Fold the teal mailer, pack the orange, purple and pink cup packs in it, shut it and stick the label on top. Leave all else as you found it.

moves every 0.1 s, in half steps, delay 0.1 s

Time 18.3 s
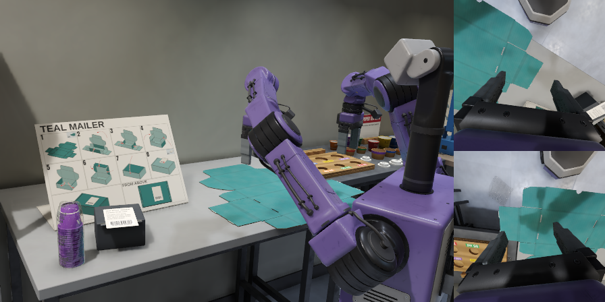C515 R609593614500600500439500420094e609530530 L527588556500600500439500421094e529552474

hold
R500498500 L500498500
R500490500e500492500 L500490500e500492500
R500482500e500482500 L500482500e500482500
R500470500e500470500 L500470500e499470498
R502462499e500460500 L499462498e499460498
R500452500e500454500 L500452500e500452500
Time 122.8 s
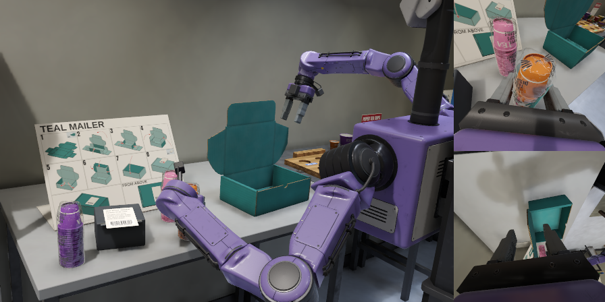C515 R563575646471593476564500424056e638521601 L482616530508544589600500491058e533605419

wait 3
L500456500
L500414500498504501500
L501386502478524505500
L502388504457546508500
L507400510443558516500
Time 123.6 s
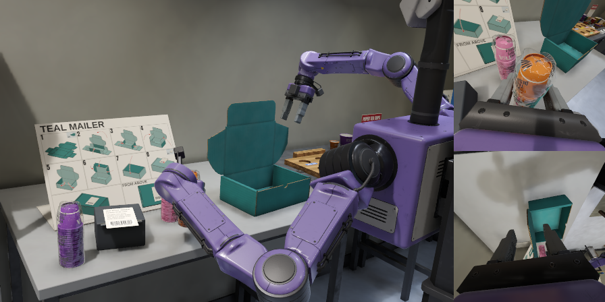C515 R563575646471593476565500424056e638521601 L482604530511547587599500487058e527600419

L515416517441562521500
R501500502 L533440535445564528500e427266587
L548460550448566534500e455284615
L564482568451566541500e476322638
L570496579454566546500
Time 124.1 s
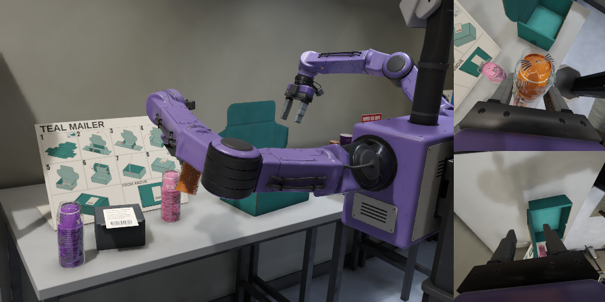C515 R563575646471593476565500424056e638521601 L487587535533582546581500442058e505551434

L574504583458566550500
L576508583465566554500
L575508581471566558500
L574506579479566560500
L572506580485566564500
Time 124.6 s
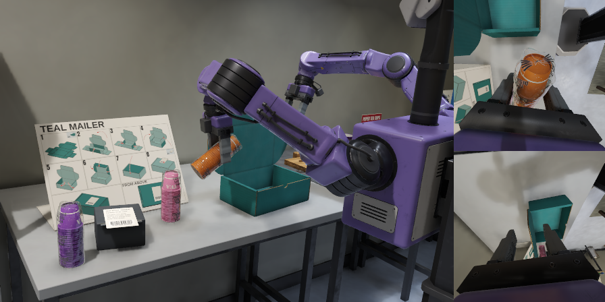C515 R563575646471593476564500424056e638521601 L503588553509600503541499409058e508523469

L573506582493566564500
L570512581499568559500
L568518580506574551500
L558532574508584534500
L549548569508594516500
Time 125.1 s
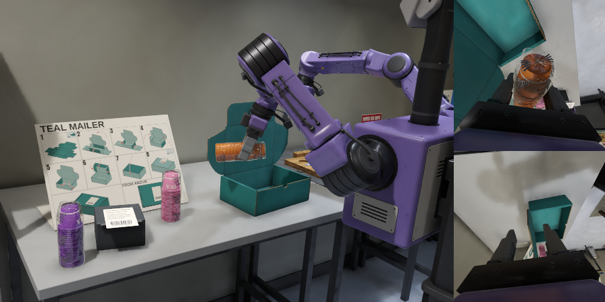C515 R563575646471593476564500424056e638522601 L519591572463593503489499401058e522513492

L540564565505600504500e473534514
L531574561502598499500e463544512
L519554542502570499500
L508528520504536498500
hold
